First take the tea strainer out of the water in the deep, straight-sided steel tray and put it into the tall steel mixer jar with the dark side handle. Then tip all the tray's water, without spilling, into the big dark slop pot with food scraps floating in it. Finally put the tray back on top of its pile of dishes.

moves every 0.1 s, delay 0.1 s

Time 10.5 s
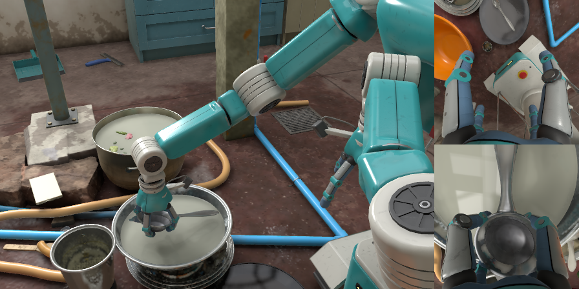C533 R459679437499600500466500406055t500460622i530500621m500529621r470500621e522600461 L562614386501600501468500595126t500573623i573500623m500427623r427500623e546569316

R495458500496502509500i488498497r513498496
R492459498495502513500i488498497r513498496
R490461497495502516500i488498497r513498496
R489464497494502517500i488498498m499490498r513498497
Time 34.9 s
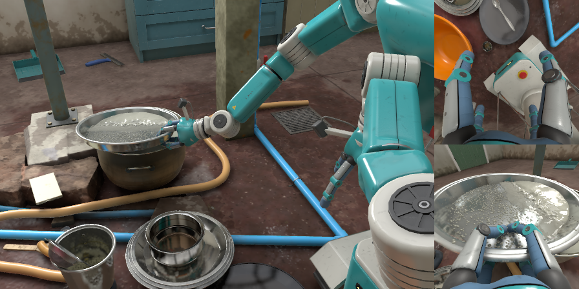C533 R455662512409533525542576549004t500493621i509500621m500510621r491500622e553593510 L562614386501600501468500595126t500573623i573500623m500427623r427500623e546569316

hold
hold
hold
hold
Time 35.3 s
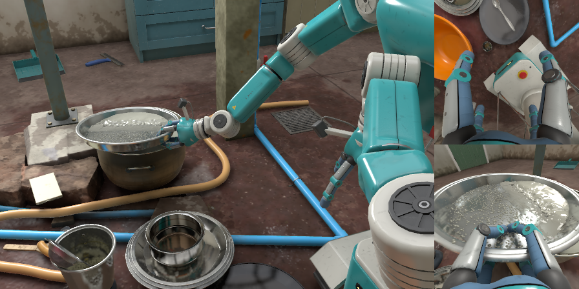C533 R455662512409533525542576549004t500493621i509500621m500510621r491500622e553593510 L562614386501600501468500595126t500573623i573500623m500427623r427500623e546569316

hold
hold
hold
hold
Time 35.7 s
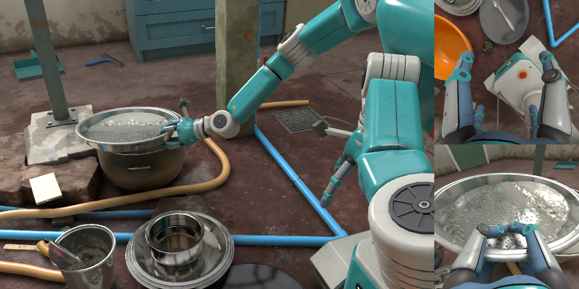C533 R455662512409533525542576549004t500493621i509500621m500510621r491500622e553593510 L562614386501600501468500595126t500573623i573500623m500427623r427500623e546569316

hold
hold
hold
hold
